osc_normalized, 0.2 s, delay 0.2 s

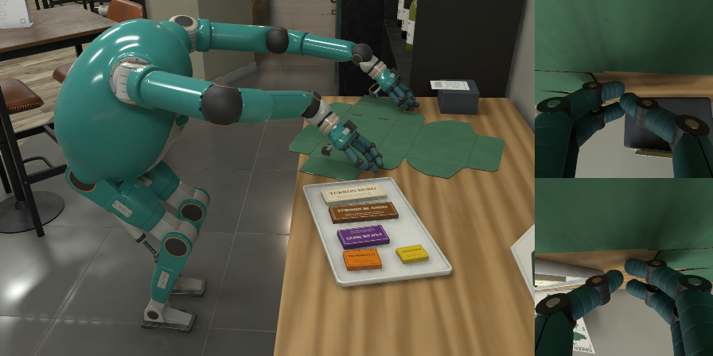R 714 -272 801, 74 -28 -61, 35 94 0, 1, tips 0 -9 143, 12 9 144, -12 9 145. L 863 149 801, 74 -27 -62, 34 94 0, 0, tips 0 5 141, 12 -7 143, -12 -6 144. Base. Camera 600 -1519 1487, -12 86 -50, 99 11 -3

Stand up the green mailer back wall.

[0.000, 0.000, 0.000, 0.000, 0.000, 0.000, 0.87, 0.000, -0.022, 0.011, 0.000, 0.019, 0.009, 0.000, 0.017, 0.006, 0.000, 0.000, 0.000, 0.000, 0.000, 0.000, 0.85, 0.000, 0.000, 0.000, 0.000, -0.012, 0.007, 0.000, 0.000, 0.000, 0.000, 0.000, 0.000]
